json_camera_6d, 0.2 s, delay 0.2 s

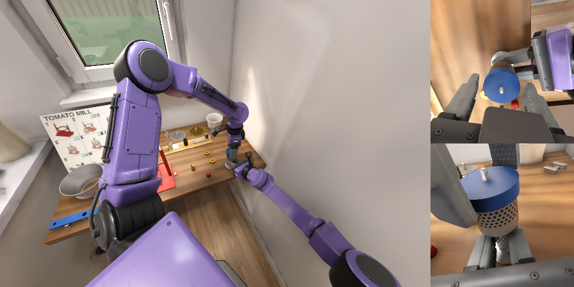R 80 92 747, -51 -27 81, 83 -39 40, 22. L 80 32 689, 0 71 70, 6 70 -71, 68. Head 43 44. Camera 624, 0 -71 -70
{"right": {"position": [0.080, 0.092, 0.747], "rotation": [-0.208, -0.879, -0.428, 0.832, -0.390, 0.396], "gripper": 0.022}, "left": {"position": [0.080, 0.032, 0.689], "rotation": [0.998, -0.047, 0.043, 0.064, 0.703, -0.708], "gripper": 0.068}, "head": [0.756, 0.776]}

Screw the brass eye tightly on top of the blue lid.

{"right": {"position": [0.079, 0.092, 0.747], "rotation": [-0.207, -0.879, -0.429, 0.831, -0.389, 0.396], "gripper": 0.013}, "left": {"position": [0.068, 0.022, 0.677], "rotation": [0.948, -0.224, 0.225, 0.317, 0.664, -0.677], "gripper": 0.068}, "head": [0.755, 0.777]}
